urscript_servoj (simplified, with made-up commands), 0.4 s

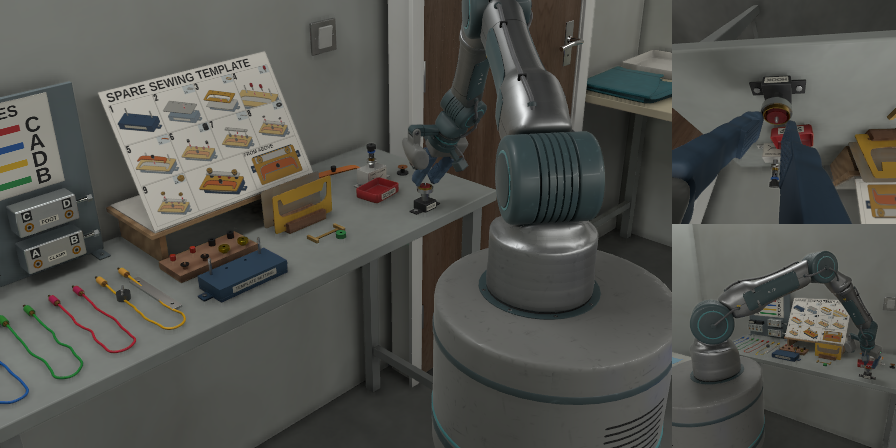R joints 29 61 79 58 23 -71, 729 -300 79, 53 7 -84, 11 98 16, 27. Torso joints 318. Camera -683 747 832, 78 -45 -44, -52 -86 -4
servoj([0.5121, 1.0708, 1.3770, 1.0086, 0.3946, -1.2470])
rq_move(178)
set_torso([0.318])

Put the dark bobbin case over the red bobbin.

servoj([0.4770, 0.9927, 1.4461, 0.9953, 0.4008, -1.2332])
rq_move(147)
